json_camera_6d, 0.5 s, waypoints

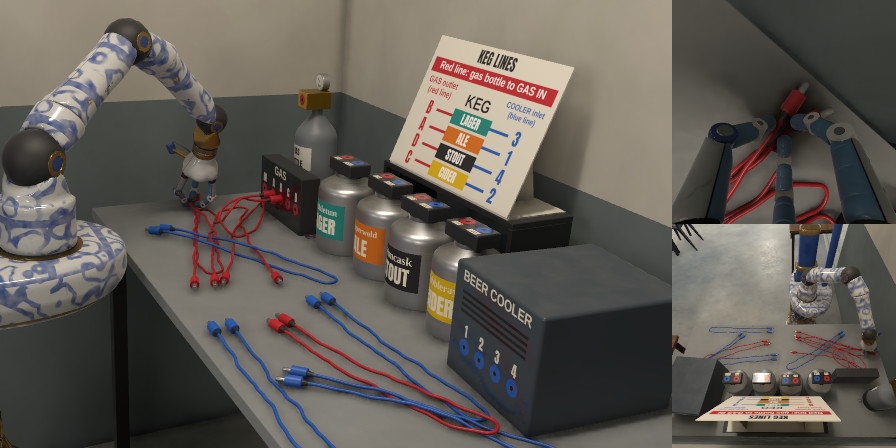R -361 -59 2200, -27 75 60, 80 -16 57, 19, tips 0 -19 147, 17 8 146, -12 8 144. Base. Camera 1478, 6 -94 -33
{"arm": {"position": [-0.361, -0.059, 2.200], "rotation": [-0.529, -0.638, 0.560, 0.803, -0.164, 0.572], "gripper": 0.019, "thumb": [0.000, -0.019, 0.147], "index": [0.017, 0.008, 0.146], "middle": [-0.012, 0.008, 0.144]}, "base": [0.000, 0.000, 0.000]}

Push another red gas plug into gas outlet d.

{"arm": {"position": [-0.363, -0.055, 2.203], "rotation": [-0.528, -0.639, 0.560, 0.803, -0.160, 0.575], "gripper": 0.009, "thumb": [0.000, -0.012, 0.147], "index": [0.010, 0.005, 0.147], "middle": [-0.011, 0.006, 0.146]}, "base": [0.000, 0.000, 0.000]}
